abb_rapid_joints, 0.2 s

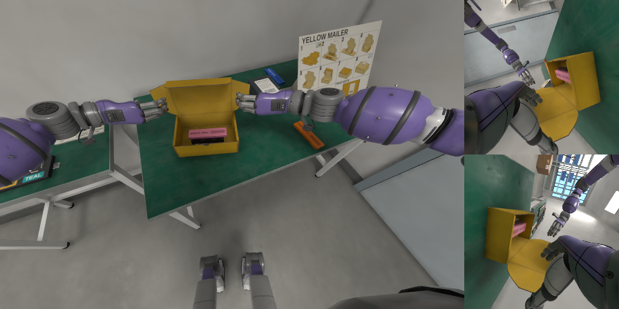R joints 88 58 -88 100 -11 15 5, 574 -104 961, 87 34 -36, -35 94 6, 86, tips 15 -4 124, 21 97 125, 4 97 125, -13 97 122. L joints 63 67 -54 93 -29 36 14, 565 234 964, 88 -32 -34, 34 94 -1, 85, tips 15 3 125, 21 -97 126, 4 -97 125, -13 -97 122. Torso joints 447. Base. Head -4 59. Camera 148 -5 1315, 51 -4 -86, -7 -100 0
T_ROB_R: MoveAbsJ [88.2,57.7,-87.6,100.1,-10.5,14.8,4.8], vmax, fine, tool0;
T_ROB_R: g_MoveTo 85.5;
T_ROB_R: Set_thumb [14.8,-3.6,124.5];
T_ROB_R: Set_index [21.2,96.8,125.2];
T_ROB_R: Set_middle [4.2,97.1,125.4];
T_ROB_R: Set_ring [-12.6,97.2,121.5];
T_ROB_L: MoveAbsJ [62.9,67.3,-54.3,93.2,-28.8,35.8,13.9], vmax, fine, tool0;
T_ROB_L: g_MoveTo 85.2;
T_ROB_L: Set_thumb [15.2,3.5,124.8];
T_ROB_L: Set_index [21.1,-96.9,125.7];
T_ROB_L: Set_middle [3.7,-96.6,125.2];
T_ROB_L: Set_ring [-12.8,-97.5,122.0];
Set_torso [446.6];
Set_base [0.0,0.0,0.0];
Set_head [-4.0,58.9];

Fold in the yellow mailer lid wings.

T_ROB_R: MoveAbsJ [92.3,56.7,-90.9,97.7,-13.4,19.5,5.4], vmax, fine, tool0;
T_ROB_R: g_MoveTo 85.8;
T_ROB_R: Set_thumb [14.5,-3.7,124.4];
T_ROB_R: Set_index [21.2,97.0,125.2];
T_ROB_R: Set_middle [4.3,97.4,125.4];
T_ROB_R: Set_ring [-12.6,97.3,121.5];
T_ROB_L: MoveAbsJ [63.7,67.1,-54.3,91.7,-29.1,38.6,13.7], vmax, fine, tool0;
T_ROB_L: g_MoveTo 84.8;
T_ROB_L: Set_thumb [15.2,3.4,124.8];
T_ROB_L: Set_index [21.0,-97.0,125.7];
T_ROB_L: Set_middle [3.7,-96.8,125.2];
T_ROB_L: Set_ring [-12.8,-97.6,122.0];
